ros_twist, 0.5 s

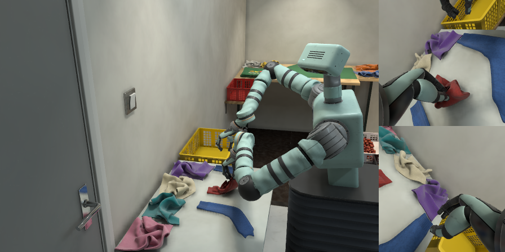R 509 -183 232, 0 0 -100, 100 9 0, 27, tips 13 20 104, 18 59 105, 3 59 105. L 435 4 186, -21 2 -98, -96 16 21, 0, tips 10 -34 105, 14 -46 106, 3 -46 105. Base. Camera 160 1434 997, 29 -89 -36, -95 -30 -3

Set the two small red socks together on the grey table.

right_twist: {linear: {x: 0.000, y: -0.001, z: 0.000}, angular: {x: 0.00, y: 0.00, z: 0.00}}
right_gripper: {position: 0.027}
right_thumb: {thumb_x: 0.000, thumb_y: 0.000, thumb_z: 0.000}
right_index: {index_x: 0.000, index_y: 0.000, index_z: 0.000}
right_middle: {middle_x: 0.000, middle_y: 0.000, middle_z: 0.000}
left_twist: {linear: {x: 0.030, y: -0.002, z: 0.009}, angular: {x: 0.02, y: 0.09, z: 0.14}}
left_gripper: {position: 0.000}
left_thumb: {thumb_x: 0.000, thumb_y: 0.000, thumb_z: 0.000}
left_index: {index_x: 0.000, index_y: 0.000, index_z: 0.000}
left_middle: {middle_x: 0.000, middle_y: 0.000, middle_z: 0.000}
cmd_vel: {linear: {x: 0.000, y: 0.000}, angular: {z: 0.000}}
